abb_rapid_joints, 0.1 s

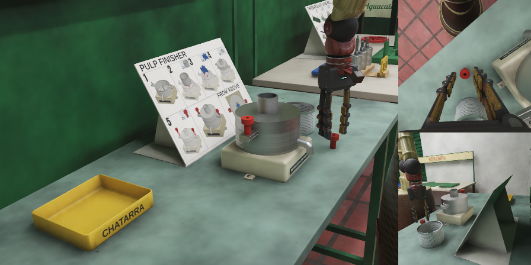R joints 52 5 41 107 -1 26 1, 298 -346 59, 0 -1 -100, 79 61 -1, 46. Torso joints 264. Base. Camera 311 825 510, 29 -88 -37, -96 -29 -5
MoveAbsJ [52.1,5.4,41.3,107.0,-0.9,25.8,1.2], vmax, fine, tool0;
g_MoveTo 46.1;
Set_torso [263.6];
Set_base [0.0,0.0,0.0];

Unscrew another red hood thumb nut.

MoveAbsJ [51.3,0.8,38.1,108.9,-0.8,31.9,5.9], vmax, fine, tool0;
Set_base [0.1,0.1,0.0];
